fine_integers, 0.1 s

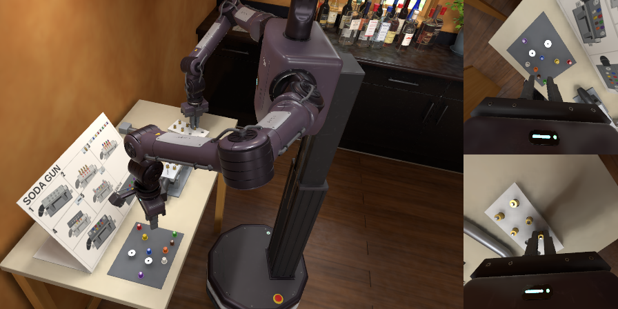R 345 -303 896, 0 0 -100, -87 -49 0, 11. L 446 320 1017, 0 0 -100, 49 -87 0, 25. Base. Camera 314 929 1812, -9 -75 -66, -100 5 9
34543,-30312,89583,-27107,15869,29,1070,44563,31998,101687,-30386,-7952,-21,2513,0,0,0

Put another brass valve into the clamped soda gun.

34534,-30354,90153,-27099,15862,17,0,44550,31998,101693,-30389,-7952,-20,2513,4,-1,-2
